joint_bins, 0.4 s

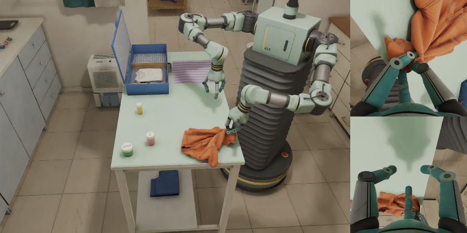R joints 98 37 -103 117 -118 96 126, 436 -149 947, 0 0 -100, -26 97 0, 59, tips 0 -38 147, 33 19 147, -33 19 147. L joints 73 24 -76 88 -140 92 -2, 597 56 897, 25 -23 -94, 77 -55 34, 23, tips 0 -12 140, 4 22 140, 25 -5 133. Torso joints 375. Base. Camera 1491 515 1855, -56 -50 -66, -67 75 -1

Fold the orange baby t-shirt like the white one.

128 128 128 128 128 128 128 107 128 128 128 128 128 128 128 128 128 116 137 136 144 120 113 138 94 128 128 128 128 128 128 128 128 128 128 128 128 128
